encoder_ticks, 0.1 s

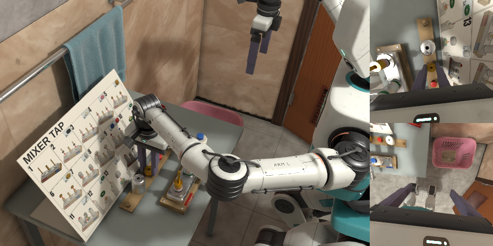R joints 128 25 -91 92 125 -103 71, 389 -86 269, 0 0 -100, 0 -100 0, 128. L joints 96 43 -96 70 95 -89 -60, 567 315 32, 0 0 -100, 100 4 0, 28. Torso joints 196. Camera 167 950 942, 30 -66 -69, -89 -45 4
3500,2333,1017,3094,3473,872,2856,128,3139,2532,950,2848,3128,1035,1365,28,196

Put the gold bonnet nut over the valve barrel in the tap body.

3500,2333,1018,3095,3473,872,2856,128,3147,2532,955,2847,3130,1024,1365,0,197
